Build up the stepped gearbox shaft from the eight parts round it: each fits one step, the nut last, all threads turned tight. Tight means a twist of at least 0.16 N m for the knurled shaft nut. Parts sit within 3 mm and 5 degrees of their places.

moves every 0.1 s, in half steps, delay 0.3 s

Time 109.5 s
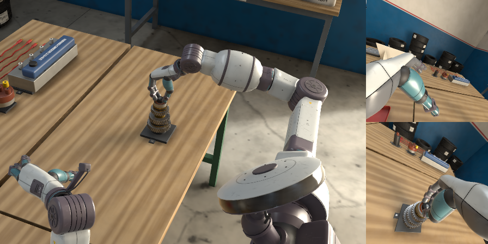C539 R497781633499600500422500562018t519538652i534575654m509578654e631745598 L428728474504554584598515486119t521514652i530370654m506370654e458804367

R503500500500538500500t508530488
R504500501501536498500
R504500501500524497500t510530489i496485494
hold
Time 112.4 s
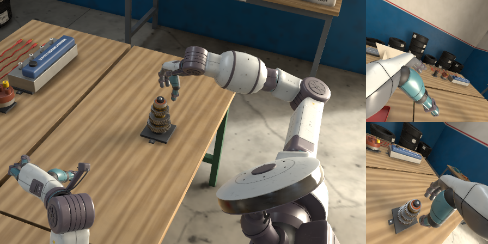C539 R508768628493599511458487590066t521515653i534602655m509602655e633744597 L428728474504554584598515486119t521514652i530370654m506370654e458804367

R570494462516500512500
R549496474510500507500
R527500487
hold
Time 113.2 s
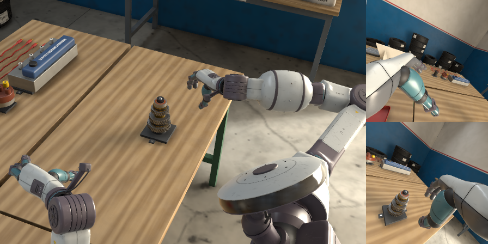C539 R532764617479592533462461584070t522513653i534603655m509604655e670734575 L428728474504554584598515486119t521514652i530370654m506370654e458804367

hold
hold
hold
hold
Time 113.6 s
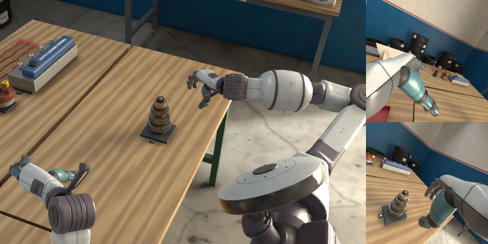C539 R532764617479592533462461584070t522513653i534603655m509604655e670734575 L428728474504554584598515486119t521514652i530370654m506370654e458804367

hold
hold
hold
hold
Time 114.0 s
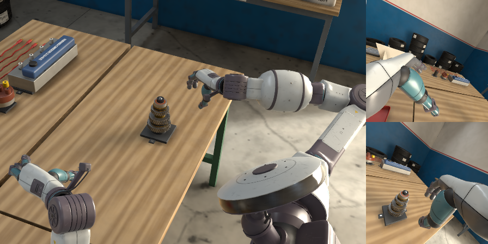C539 R532764617479592533462461584070t522513653i534603655m509604655e670734575 L428728474504554584598515486119t521514652i530370654m506370654e458804367

hold
hold
hold
hold
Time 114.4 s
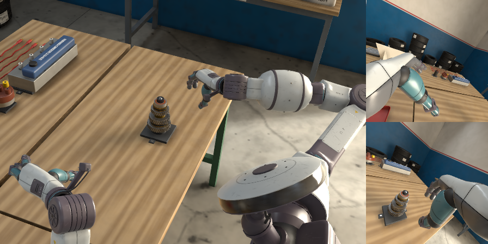C539 R532764617479592533462461584070t522513653i534603655m509604655e670734575 L428728474504554584598515486119t521514652i530370654m506370654e458804367

done
